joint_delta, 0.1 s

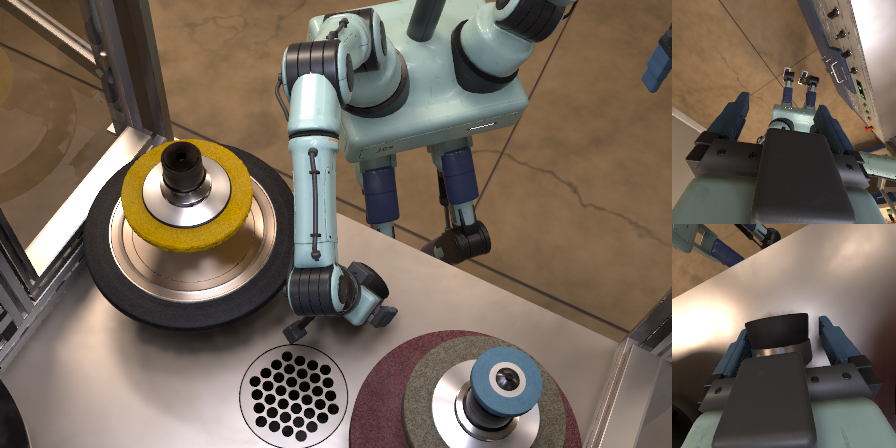R joints 16 29 -2 70 6 89 -140, 361 -295 23, -26 46 -85, 87 50 0, 94. L joints -28 8 4 58 -25 115 19, 297 173 333, 0 0 -100, 0 -100 0, 94. Torso joints 244. Camera 851 -573 1160, -47 21 -86, 31 95 6

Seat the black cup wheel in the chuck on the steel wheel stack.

R490487496519484476507500
